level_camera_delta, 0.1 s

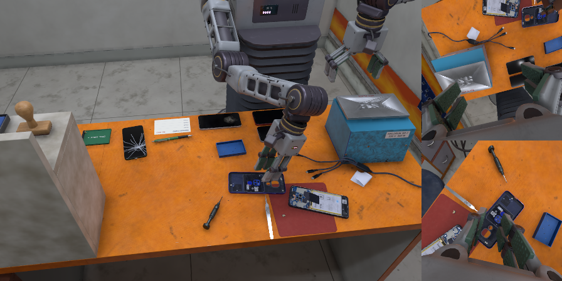R 151 694 579, -30 94 -13, -39 0 92, 33. L 382 510 761, 0 100 0, -99 0 -11, 112. Camera 779, -1 71 71, 100 1 0

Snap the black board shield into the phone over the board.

R489501505500523500502 L500500500
